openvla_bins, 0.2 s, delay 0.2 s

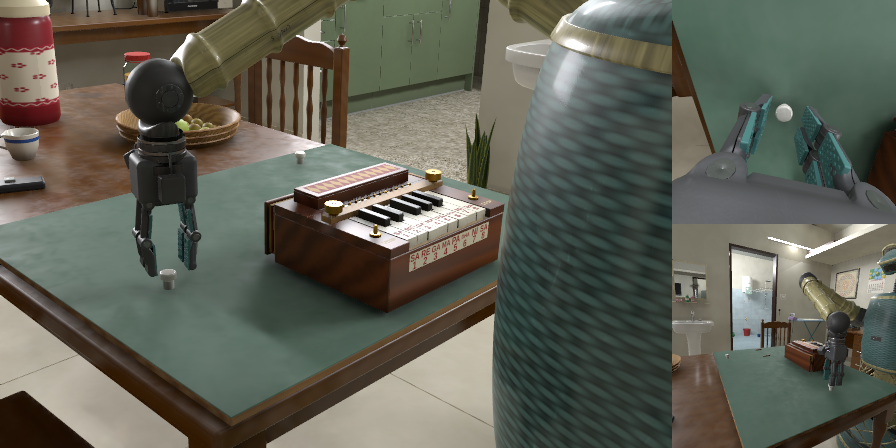R -237 44 1089, -3 93 36, 89 -14 44, 42. Base. Camera 508, 3 -93 -36

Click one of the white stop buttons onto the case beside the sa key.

128 130 129 128 128 128 96 128 128 128
